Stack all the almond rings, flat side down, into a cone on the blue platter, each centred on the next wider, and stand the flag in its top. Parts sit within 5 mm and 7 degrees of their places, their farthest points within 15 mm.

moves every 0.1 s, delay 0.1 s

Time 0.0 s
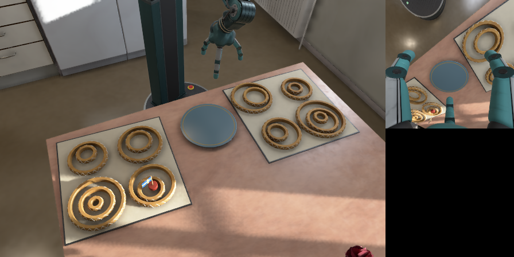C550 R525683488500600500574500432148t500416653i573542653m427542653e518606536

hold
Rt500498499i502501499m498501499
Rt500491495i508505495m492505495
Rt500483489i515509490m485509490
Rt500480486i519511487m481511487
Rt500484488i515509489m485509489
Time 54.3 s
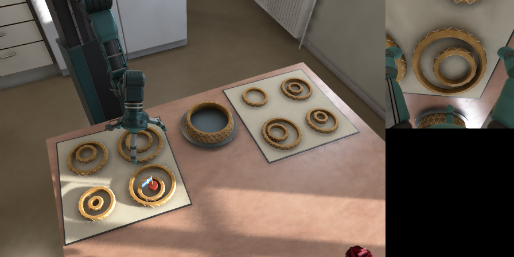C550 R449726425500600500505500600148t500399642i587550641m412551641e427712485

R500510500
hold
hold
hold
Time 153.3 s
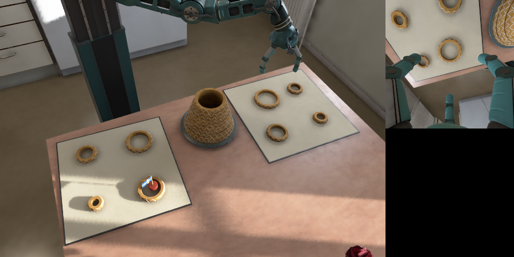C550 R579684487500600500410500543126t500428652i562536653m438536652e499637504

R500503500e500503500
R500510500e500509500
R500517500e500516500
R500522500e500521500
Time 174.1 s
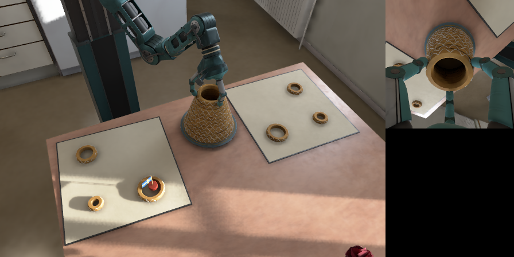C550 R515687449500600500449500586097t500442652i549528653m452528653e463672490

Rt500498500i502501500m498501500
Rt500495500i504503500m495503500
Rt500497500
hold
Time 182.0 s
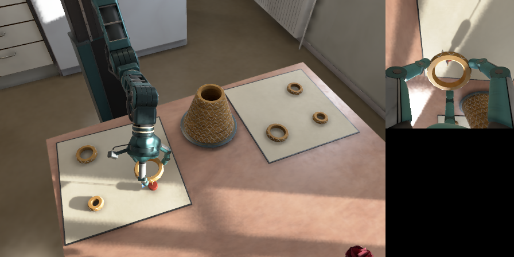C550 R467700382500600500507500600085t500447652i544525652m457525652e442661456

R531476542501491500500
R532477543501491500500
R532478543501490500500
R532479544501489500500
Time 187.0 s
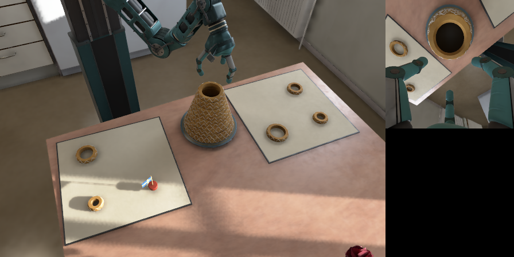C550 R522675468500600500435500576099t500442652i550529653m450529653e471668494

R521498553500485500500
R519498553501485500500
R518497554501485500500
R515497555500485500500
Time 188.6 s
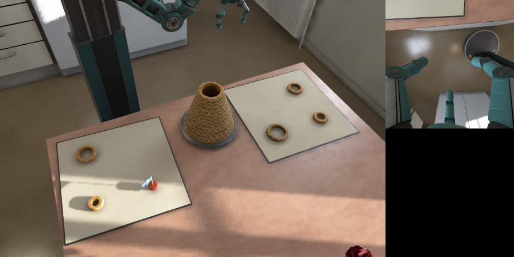C550 R535672541500600499402500518099t500442652i550529653m450529653e476664533

hold
B500500499
B500500495
B499500488
B499500481
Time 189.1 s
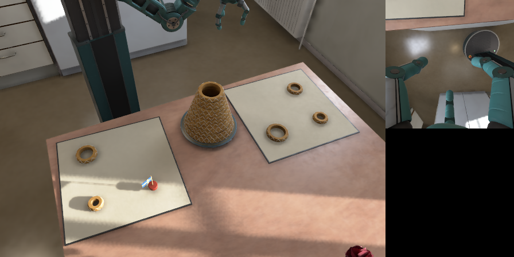C550 R535672540500600500402500518099t500442652i550529653m450529653e476664532

B499500474
R499500499 B499500469
B498500463
R500500499 B498500457
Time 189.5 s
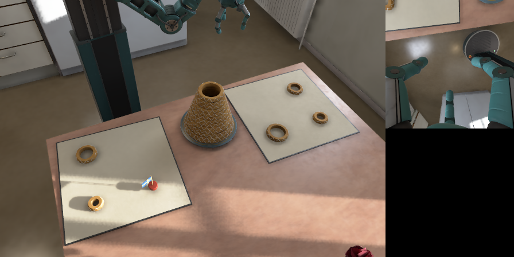C550 R535672531500600499403500525099t500442652i550529653m450529653e475665528

B497500451
B497500447
B497500442
B497500438
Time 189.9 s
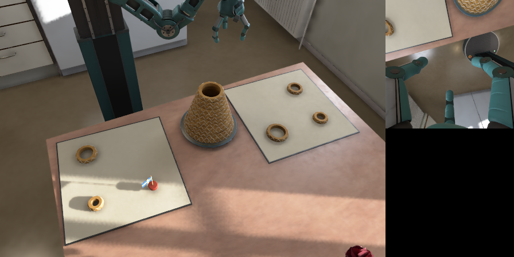C550 R533672514500600500408500538099t500442652i550529653m450529653e473665519

R500500499 B497500433
B497500429
B496500425
B496500423
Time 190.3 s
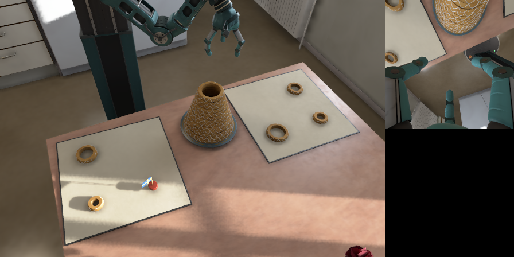C550 R526672490500600499417500556099t500442652i550529653m450529653e469664507

R499500500 B496500420
B496500417
B495500415
B495500414
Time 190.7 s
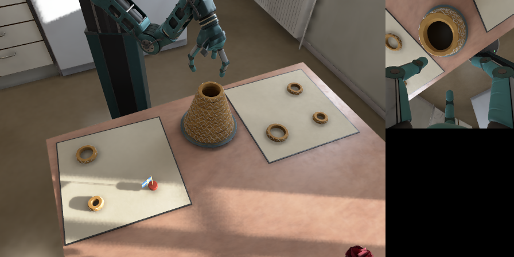C550 R512672465500600500432500574099t500442652i550529653m450529653e460665494

B496500412
B496500412
B496500412
B495500413
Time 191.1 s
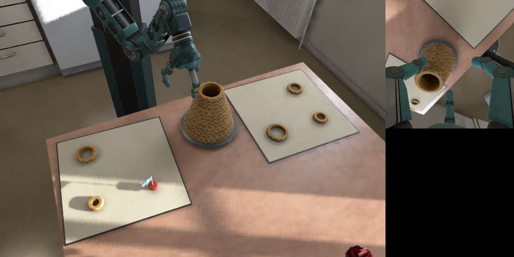C550 R490672441500600500453500588099t500442652i550529653m450529653e447665483

B495500414
B495500415
R500499501 B496500417
B496500419
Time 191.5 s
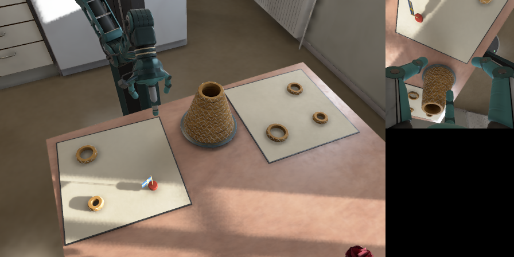C550 R463672424500600500477500597099t500442652i550529653m450529653e433665475

B496500423
B496500426
B496500429
B497500433
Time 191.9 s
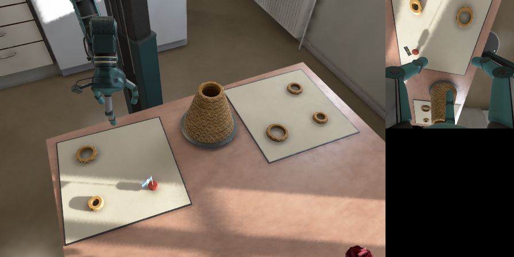C550 R436672415500600500500500600099t500442652i550529653m450529653e418665472

B497500438
B497500442
B497500448
R501500500 B497500453
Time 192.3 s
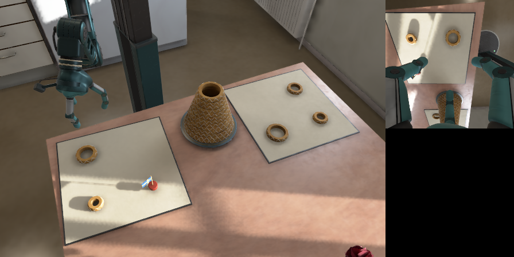C550 R413672413500600500519500598099t500442652i550529653m450529653e406665472

B498500459
B498500464
B498500471
R500500500 B498500477
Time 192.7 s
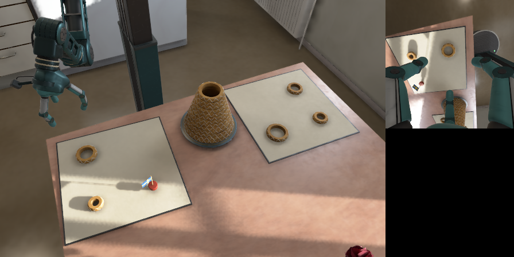C550 R397672414500600500531500595099t500442652i550529653m450529653e398665473

R501500500 B499500483
R502500500 B500500489
B500500495
B497500499
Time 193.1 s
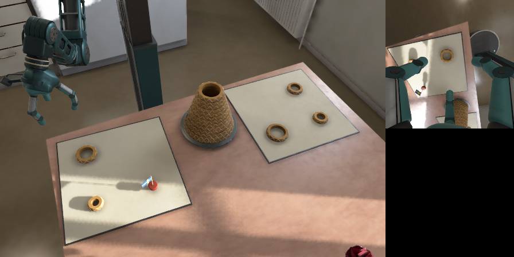C550 R391672414500600500536500593099t500442652i550529653m450529653e394665474

B490500500
B483500500
R503499501500500500500 B476500500
B469500499
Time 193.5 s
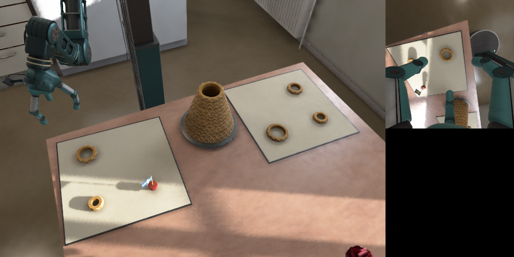C550 R393672415500600500536500593099t500442652i550529653m450529653e398665475

B461500499
B455500498
B450500498
B445500499
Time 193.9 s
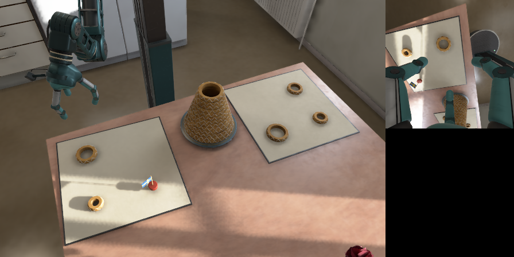C550 R408672422500600500536500593099t500442652i550529653m450529653e412664481

B440500499
B436500500
B432500500
B430500500
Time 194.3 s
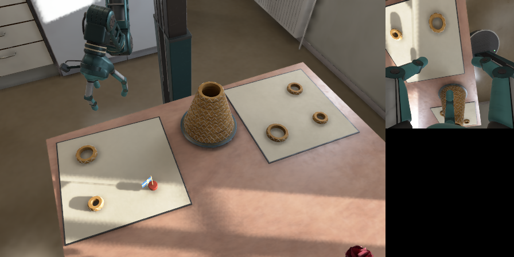C550 R431672432500600500537500593099t500442652i550529653m450529653e435664491

B428500500
B427500500
B426500500
B427500499
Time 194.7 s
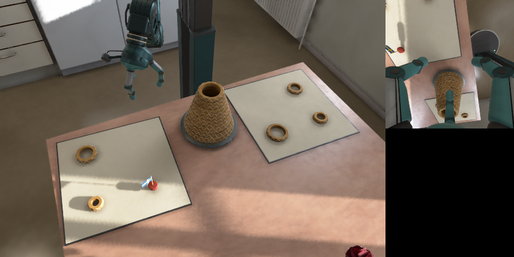C550 R460672444500600500537500593099t500442652i550529653m450529653e463664503

B428500500
B430500500
B432500500
R499500500 B435500500
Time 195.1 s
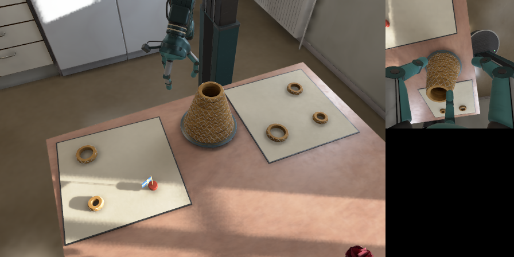C550 R488672456500600500537500593099t500442652i550529653m450529653e491664515

B439500500
B444500500
B449500500
B455500500
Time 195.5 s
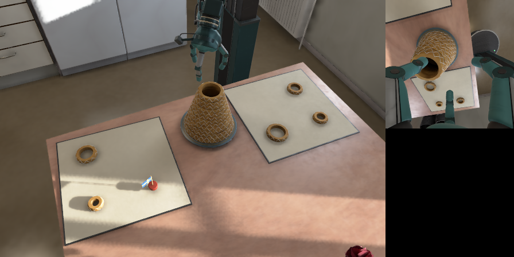C550 R513672466500600500537500593099t500442652i550529653m450529653e516664525

B462500500
B468500500
B475500500
B482500500
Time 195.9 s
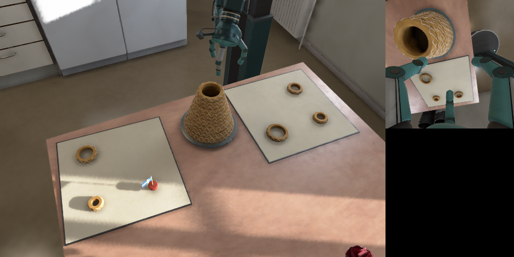C550 R528672473500600500537500593099t500442652i550529653m450529653e531664532

B489500500
B496500502
B503500510
B509501524
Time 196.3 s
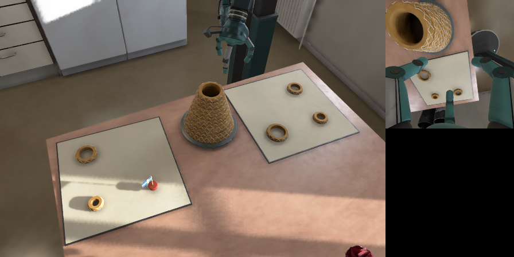C550 R533672475500600500537500593099t500442652i550529653m450529653e536664534

B514501540
R500500499 B517501553
R501500499 B520502563
B523502570
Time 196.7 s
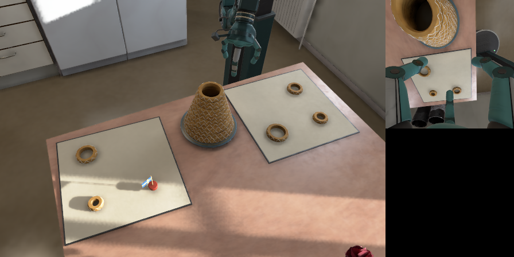C550 R541672472500600500527500596099t500442652i550529653m450529653e539664531

R501500500 B525502573
B525502573
B525502572
B523502566
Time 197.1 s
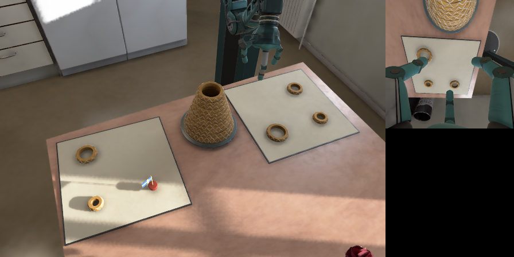C550 R561672468500600500506500600099t500442652i550529653m450529653e546664525

B520502558
B516501547
B512501534
B507501520
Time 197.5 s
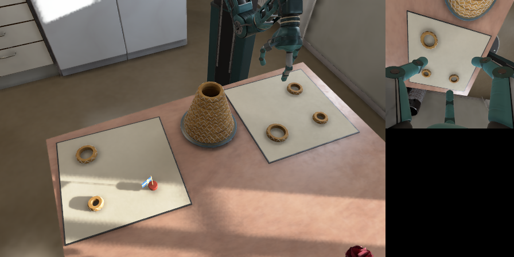C550 R577672468500600500488500599099t500442652i550529653m450529653e552664522

R499500501
R498500501
hold
hold
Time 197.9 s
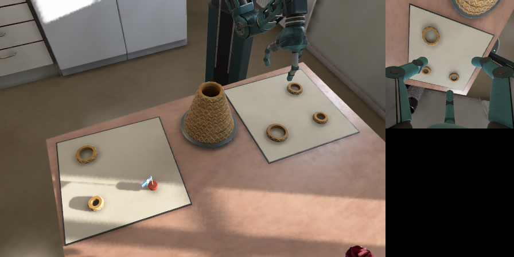C550 R580672468500600500485500599099t500442652i550529653m450529653e553664521

R500500499
R500500499
hold
hold
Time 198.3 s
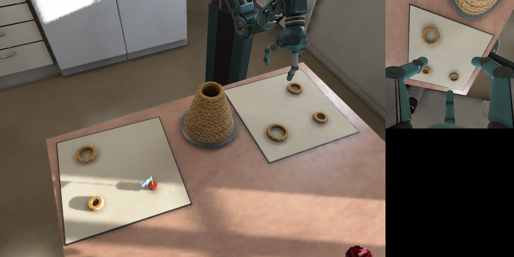C550 R580672468500600500485500599099t500442652i550529653m450529653e553664521

R500502498 B500500500
R500506495500501500500
R500517488
R501529480500502500500
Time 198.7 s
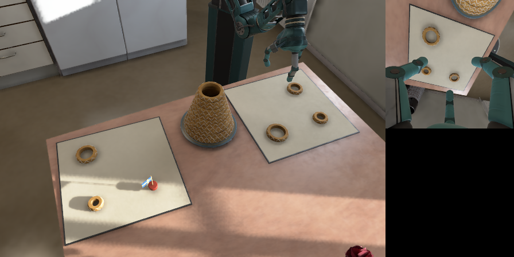C550 R580673467500600500485500599099t500442652i550529653m450529653e553665521

R502540475500503500500
R502546472
R502548471499502499500
R502549471499503499500
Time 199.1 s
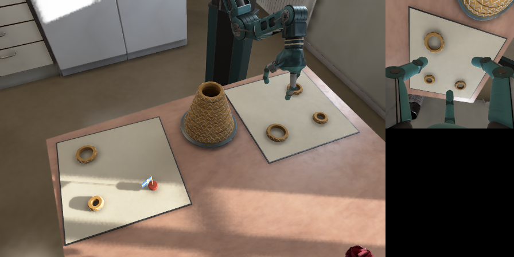C550 R581689457499600501488499599099t500442652i550529653m450529653e550667521

R502550471
R502548472499502500500
R502542476499502500500
R502534481
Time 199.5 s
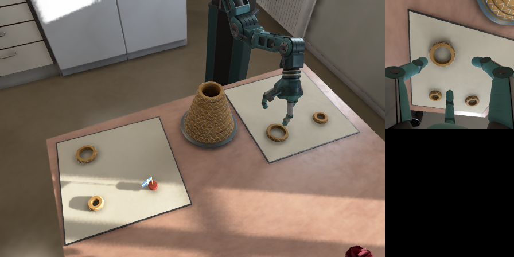C550 R582709445500600501492499600099t500442652i550529653m450529653e549665518

R502521488499501499500
R501510494
hold
R500500500499500500500
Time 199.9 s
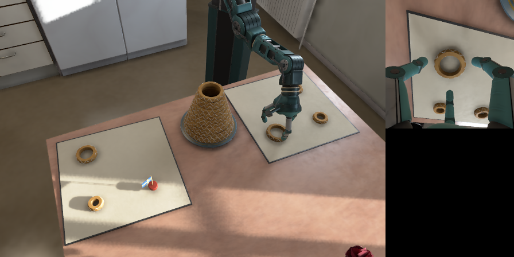C550 R582720439500600501493499600099t500442652i550529653m450529653e549661515

R500500500
hold
R500501500
R500505501
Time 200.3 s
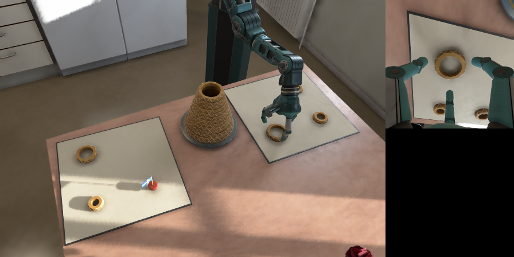C550 R582720439500600500493500600099t500442652i550529653m450529653e549661515

R500511503
R500518503
R500521501
R500517500
